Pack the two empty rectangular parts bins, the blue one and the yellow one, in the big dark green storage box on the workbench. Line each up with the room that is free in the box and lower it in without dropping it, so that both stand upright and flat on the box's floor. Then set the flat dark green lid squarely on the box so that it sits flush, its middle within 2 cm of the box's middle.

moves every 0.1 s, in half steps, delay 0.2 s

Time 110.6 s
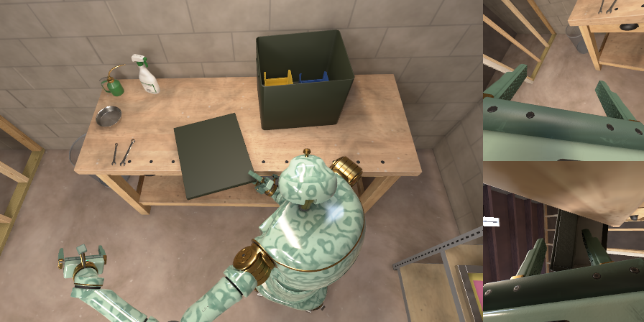C561 R490820410422455543460589520038e601822394 L346752304443554562578559520110e439743237

R500498500500500500490
R500494500502500500490
R500486500502500501500
R502476500503500503500
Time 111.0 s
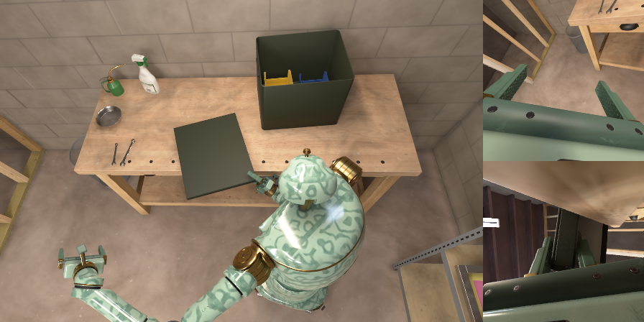C561 R490820410421456543461590520032e602822394 L346752305443554562578559520110e439743237

R501466498503500505500
R501462498506500509500
R500462500509500510500
R500470502
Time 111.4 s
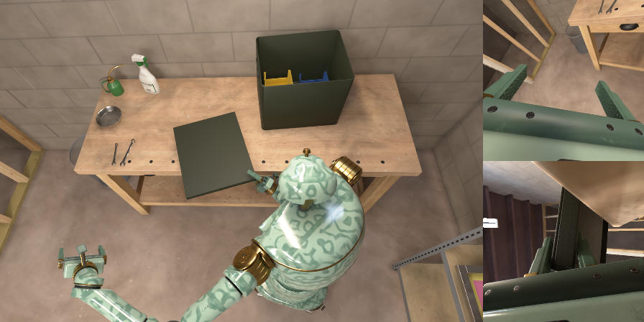C561 R490814409421456543461590520032e603821394 L346752305443554562578559520110e439743237

R502478500504500507500
R502486500504500507500
R502490500506500509500
hold
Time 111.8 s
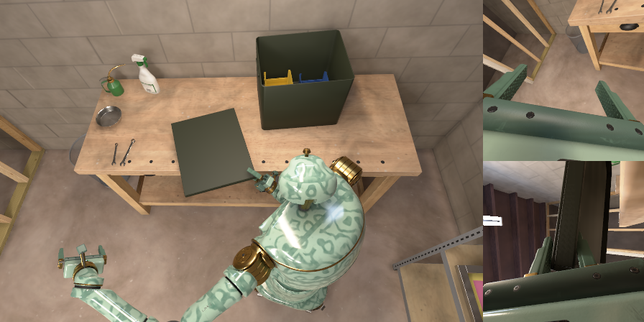C561 R490810410422453542459589521032e603821395 L346752304443554562578559520110e439743237

hold
hold
hold
hold
